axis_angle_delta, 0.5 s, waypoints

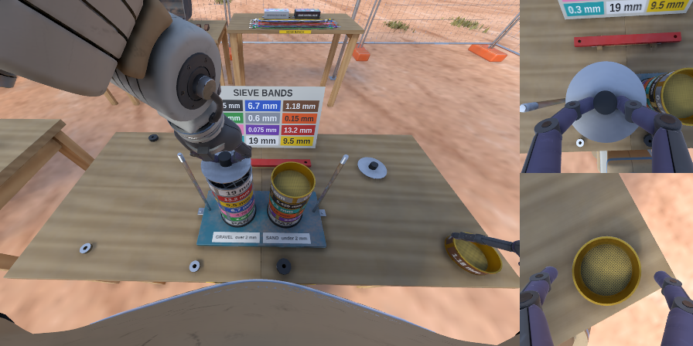R 211 -587 74, 34 -20 -92, -50 -87 1, 120, tips 0 -68 147, 0 68 147. L 334 77 274, 40 0 -92, 0 -100 0, 21, tips 0 18 145, 0 -20 146. Base. Camera 96 0 545, 60 1 -80, 2 -100 0

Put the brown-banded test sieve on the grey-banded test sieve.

right position: 0.0 0.1 0.1; rotation: -0.49 -0.53 0.69 0.1; gripper: 12.0; thumb: 0.0 0.0 0.0; index: 0.0 0.1 0.0
left position: 0.0 0.1 0.0; gripper: 0.6; thumb: 0.0 -1.9 -0.9; index: 0.0 3.0 -1.4
base: 0.0 0.0 0.0
